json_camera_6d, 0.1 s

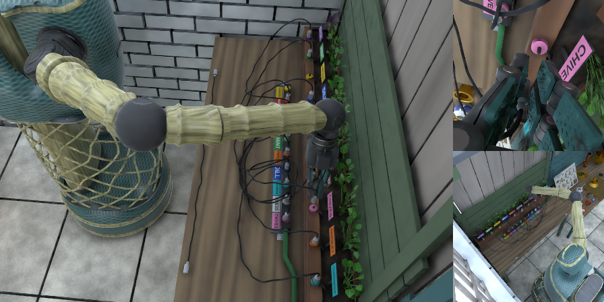R 253 107 1209, -5 86 50, 100 8 -5, 13. Base. Camera 1246, 0 -57 -82
{"arm": {"position": [0.253, 0.107, 1.209], "rotation": [0.081, -0.497, 0.864, 0.996, 0.080, -0.047], "gripper": 0.013}, "base": [0.000, 0.000, 0.000]}

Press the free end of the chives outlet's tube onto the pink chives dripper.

{"arm": {"position": [0.255, 0.110, 1.216], "rotation": [0.081, -0.501, 0.862, 0.996, 0.081, -0.047], "gripper": 0.000}, "base": [0.000, 0.000, 0.000]}
